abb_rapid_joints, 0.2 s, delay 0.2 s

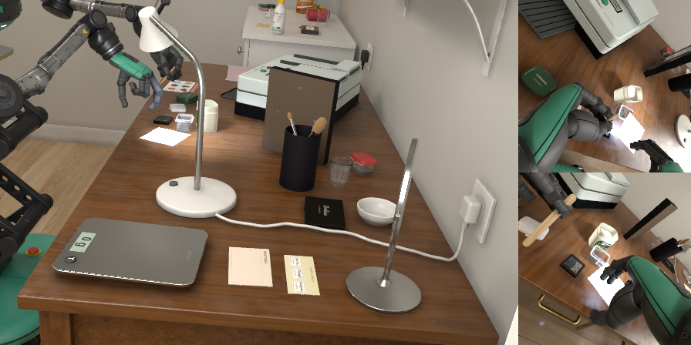R joints 37 17 -58 118 0 -97 57, 433 17 69, 3 -1 -100, 100 4 3, 54, tips 15 12 124, 24 81 125, 6 81 125, -10 40 66, -22 39 60. L joints 11 60 -17 121 65 -45 94, 485 158 117, 13 -91 -40, -76 -35 55, 0, tips 14 -41 124, 23 -52 125, 6 -54 125, -11 -43 56, -22 -42 51. Torso joints 220. Base. Camera 737 -1382 529, 1 91 -41, 100 3 9
T_ROB_R: MoveAbsJ [36.9,17.1,-57.7,118.2,0.3,-97.3,57.2], vmax, fine, tool0;
T_ROB_R: g_MoveTo 54.2;
T_ROB_R: Set_thumb [14.8,12.2,124.5];
T_ROB_R: Set_index [23.5,81.2,125.4];
T_ROB_R: Set_middle [6.1,81.5,125.4];
T_ROB_R: Set_ring [-9.9,40.0,65.9];
T_ROB_R: Set_little [-21.5,38.6,59.6];
T_ROB_L: MoveAbsJ [11.1,60.0,-17.1,121.0,65.5,-45.3,94.3], vmax, fine, tool0;
T_ROB_L: g_MoveTo 0.0;
T_ROB_L: Set_thumb [14.4,-41.1,124.2];
T_ROB_L: Set_index [23.4,-51.9,125.3];
T_ROB_L: Set_middle [5.7,-53.5,124.6];
T_ROB_L: Set_ring [-10.5,-43.2,55.7];
T_ROB_L: Set_little [-22.0,-41.7,51.2];
Set_torso [220.2];
Set_base [0.0,0.0,0.0];

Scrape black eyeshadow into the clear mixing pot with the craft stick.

T_ROB_R: MoveAbsJ [43.3,4.2,-59.8,100.2,-2.2,-97.5,60.5], vmax, fine, tool0;
T_ROB_R: g_MoveTo 54.6;
T_ROB_R: Set_thumb [14.9,11.9,124.5];
T_ROB_R: Set_index [24.0,81.3,125.3];
T_ROB_R: Set_middle [6.0,81.8,125.6];
T_ROB_R: Set_ring [-10.0,40.1,65.3];
T_ROB_R: Set_little [-21.3,38.6,59.6];
T_ROB_L: MoveAbsJ [0.2,54.4,-10.1,125.4,45.5,-41.8,115.4], vmax, fine, tool0;
T_ROB_L: g_MoveTo 0.6;
T_ROB_L: Set_thumb [16.9,-61.1,116.1];
T_ROB_L: Set_index [20.6,-40.2,120.3];
T_ROB_L: Set_middle [5.1,-44.6,119.7];
T_ROB_L: Set_ring [-10.3,-42.7,55.8];
T_ROB_L: Set_little [-21.4,-41.2,51.6];
Set_base [0.0,-0.1,0.0];
